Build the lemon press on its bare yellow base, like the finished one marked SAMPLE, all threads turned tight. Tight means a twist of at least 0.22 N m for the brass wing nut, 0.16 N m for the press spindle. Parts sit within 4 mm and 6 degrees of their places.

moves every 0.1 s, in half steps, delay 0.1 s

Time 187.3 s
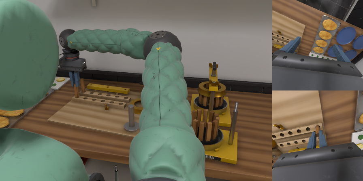C525 R423622528500600500406500533011e516555441 L373567486500600500401500514110e282549408

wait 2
R502472496
R506448494
R525438485
R545446472
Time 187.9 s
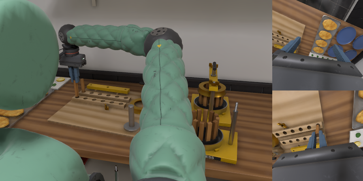C525 R424616528500600500406500533011e516552440 L373567486500600500401500514110e282549408

R572458459e561478485
R593470448500502500500e585480478
R603474443e597486473
R601476443e592490470
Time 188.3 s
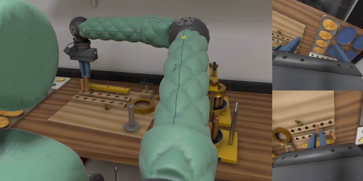C525 R441608518500600501406500533011e534544435 L373567486500600500401500514110e282549408

R603476441e592492464
R603476441498502500500e592492458
R603474441
R601474441
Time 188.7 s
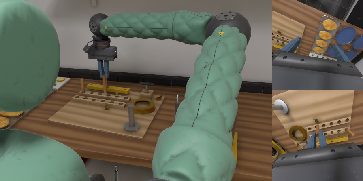C525 R463603506500600500406499534011e558539425 L373567486500600500401500514110e281550408

R605474441
R601476443e579500448
R603476443e577500444
R603474441500502500500e575502439
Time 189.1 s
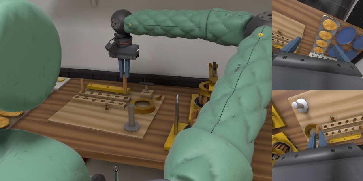C525 R486598494500600500406500534011e579538412 L373567486500600500401500514110e281550408

R601476443e573508437
R601476443e569510435
R601476441e565512435
R601474437e565514429
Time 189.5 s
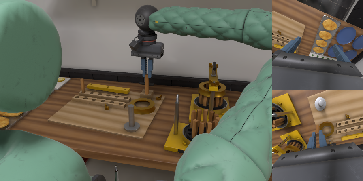C525 R511593480500600501406499535011e602538391 L373567486500600500401500514110e281550408

R593474430498502500500e559514429
R586476424e558516425
R578476416e556520421
R570482411e550520420
